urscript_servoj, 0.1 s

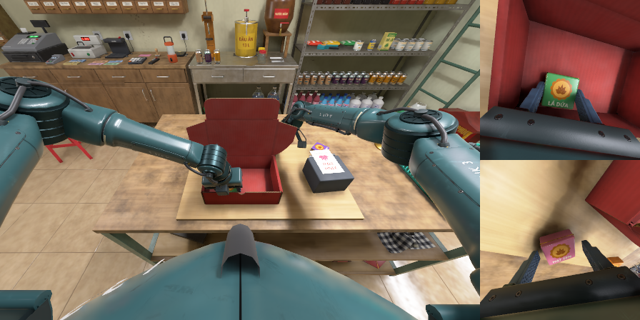R joints 85 20 -111 47 -55 55 -30, 636 -126 44, 12 40 -91, -72 66 20, 82. L joints 96 22 -120 110 -113 56 97, 430 38 40, 27 -12 -96, -3 -99 12, 58. Torso joints 408. Base. Head 0 46. Camera 110 0 516, 69 0 -72, 0 -100 0
servoj([1.4817, 0.3420, -1.9366, 0.8134, -0.9639, 0.9571, -0.5203]) # right
rq_move(65) # right
servoj([1.6668, 0.3795, -2.0920, 1.9139, -1.9773, 0.9691, 1.6896]) # left
rq_move(120) # left
set_torso([0.408])
set_base([0.000, 0.000, 0.0000])
set_head([0.0018, 0.8037])

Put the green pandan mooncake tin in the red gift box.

servoj([1.4821, 0.3424, -1.9367, 0.8143, -0.9640, 0.9570, -0.5199]) # right
rq_move(158) # right
servoj([1.6650, 0.3789, -2.0927, 1.9129, -1.9793, 0.9685, 1.6904]) # left
rq_move(88) # left
set_base([0.000, 0.000, -0.0001])
